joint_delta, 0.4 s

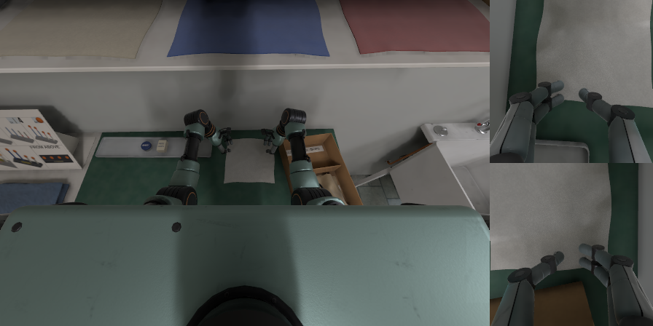R joints 17 -8 77 9 -92 2, 519 -115 57, 3 28 -96, 100 0 3, 22, tips 0 -20 145, 12 19 147, -12 19 146. L joints 18 -7 74 19 -89 2, 523 81 56, 3 -44 -90, -100 0 -3, 21, tips 0 20 145, 12 -19 147, -12 -19 147. Torso joints 851. Base. Head 0 66. Camera 114 0 770, 41 0 -91, 0 -100 0

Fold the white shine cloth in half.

R612483324418546518501t500500500i500500500m500500500 L616472327395545525500t500500500i500500500m500500500 B500500500
